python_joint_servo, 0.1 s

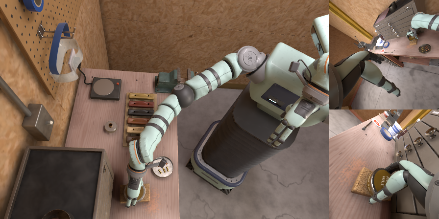R joints 75 42 -29 45 85 -78 10, 720 -301 45, 0 0 -100, 95 33 0, 70, tips 12 -8 104, 18 75 106, 4 76 106. L joints 154 39 -89 87 -103 105 -134, 402 -56 374, 0 0 -100, -100 0 0, 81, tips 13 10 103, 18 -89 104, 3 -89 105. Torso joints 226. Camera 828 -218 915, -46 -19 -87, -56 82 11
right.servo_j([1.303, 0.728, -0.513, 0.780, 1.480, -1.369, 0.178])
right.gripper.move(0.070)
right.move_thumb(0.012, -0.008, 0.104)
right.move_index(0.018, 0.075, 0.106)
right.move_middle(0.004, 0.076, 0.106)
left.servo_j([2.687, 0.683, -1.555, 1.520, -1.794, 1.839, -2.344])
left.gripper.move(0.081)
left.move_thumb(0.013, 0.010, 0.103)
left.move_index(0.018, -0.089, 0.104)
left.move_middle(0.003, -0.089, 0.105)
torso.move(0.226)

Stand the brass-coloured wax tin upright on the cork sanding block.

right.servo_j([1.299, 0.725, -0.513, 0.778, 1.476, -1.360, 0.173])
right.gripper.move(0.055)
right.move_thumb(0.012, 0.020, 0.107)
right.move_index(0.018, 0.054, 0.104)
right.move_middle(0.003, 0.065, 0.104)
left.servo_j([2.685, 0.683, -1.556, 1.520, -1.794, 1.838, -2.345])
